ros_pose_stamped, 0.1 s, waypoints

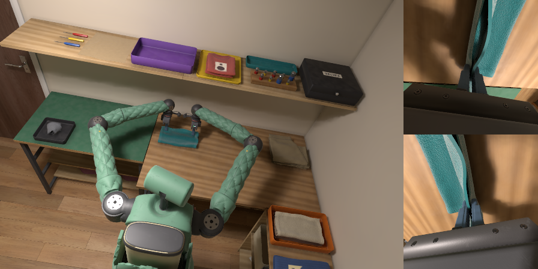R 851 -65 73, -18 -1 -98, 98 2 -18, 7. L 845 142 74, -18 -1 -98, -98 -2 18, 7. Base. Camera -525 -83 1547, 68 -2 -73, 12 -98 15
right_pose: {position: {x: 0.8507, y: -0.0649, z: 0.0730}, orientation: {x: -0.697, y: -0.712, z: 0.064, w: 0.061}}
right_gripper: {position: 0.0066}
left_pose: {position: {x: 0.8453, y: 0.1417, z: 0.0745}, orientation: {x: 0.712, y: -0.696, z: -0.061, w: 0.064}}
left_gripper: {position: 0.0071}
base: {forward: 0.0000, left: 0.0000, turn_left: 0.000}

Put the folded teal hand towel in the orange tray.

right_pose: {position: {x: 0.8161, y: -0.0690, z: 0.1160}, orientation: {x: -0.688, y: -0.724, z: 0.041, w: 0.040}}
right_gripper: {position: 0.0046}
left_pose: {position: {x: 0.8116, y: 0.1372, z: 0.1177}, orientation: {x: 0.724, y: -0.687, z: -0.039, w: 0.040}}
left_gripper: {position: 0.0052}
base: {forward: 0.0002, left: 0.0007, turn_left: -0.001}
